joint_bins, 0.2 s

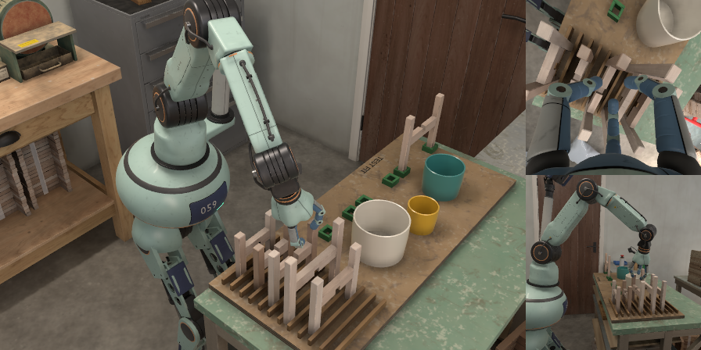R joints 21 23 98 26 63 -35, 460 -81 198, 0 37 -93, 100 0 0, 37, tips 0 -27 146, 23 13 147, -23 13 146. Torso joints 282. Base. Camera 1064 -888 1118, -53 59 -61, 75 66 -1

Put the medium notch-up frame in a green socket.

128 133 129 130 123 126 67 128 128 128 128 128 128 128 128 128 128 128 128 128
